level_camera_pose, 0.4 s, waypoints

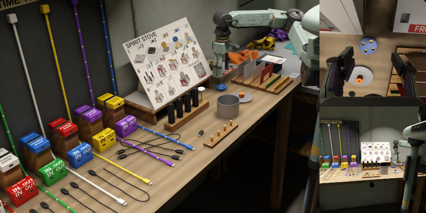R 243 743 1643, 0 100 1, 62 -1 78, 76. Base. Camera 1703, -4 49 87, 100 8 0
R561686661500600501562499578076 B500500500

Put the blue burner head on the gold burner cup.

R559699658500600500561500579076
